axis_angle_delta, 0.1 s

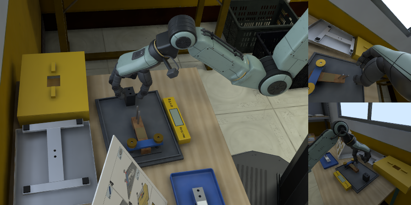R 604 166 134, 0 0 -100, 100 10 0, 35, tips 20 29 148, 31 83 150, 9 83 150, -14 48 80. Base. Camera 444 925 951, 8 -67 -74, -98 -20 8

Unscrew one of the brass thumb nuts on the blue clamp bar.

position: -0.9 3.0 0.5; rotation: 0.00 0.00 -1.00 8.5; gripper: 3.6; thumb: 0.0 0.0 0.0; index: 0.0 0.0 0.0; middle: 0.0 0.0 0.0; ring: 0.0 0.0 0.0
base: 0.0 0.0 0.0
